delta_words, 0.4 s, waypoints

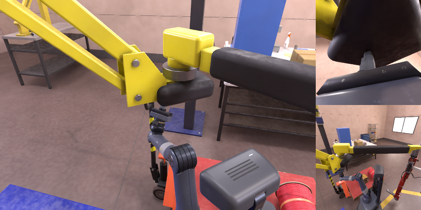R 36 523 969, 28 -87 41, 83 0 -56, 0. Camera 1892, -1 51 86, 100 1 0

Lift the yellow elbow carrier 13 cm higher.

R right 22 up 29 away 10 tipaway 0
